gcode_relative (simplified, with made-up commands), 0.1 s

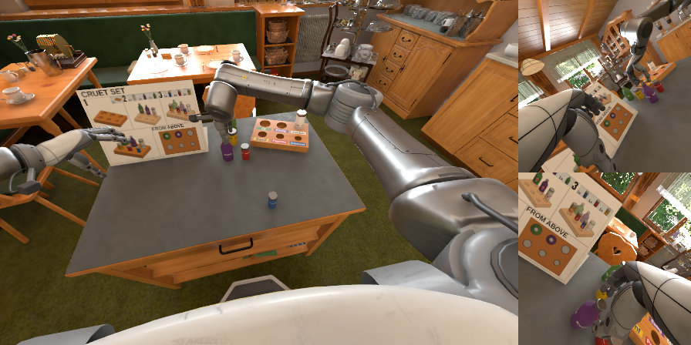R 685 35 932, 0 0 -100, 100 1 0, 53, tips 13 16 134, 25 85 135, 7 86 136, -11 86 131. L 555 360 1004, 35 -24 -90, -75 51 -43, 104, tips 9 10 133, 25 -113 134, 6 -113 135, -11 -113 131. Base. Camera 130 -10 1386, 61 -10 -79, -17 -99 0

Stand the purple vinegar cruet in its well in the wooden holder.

T1 G91 G1 X0.0 Y-0.1 Z-2.2
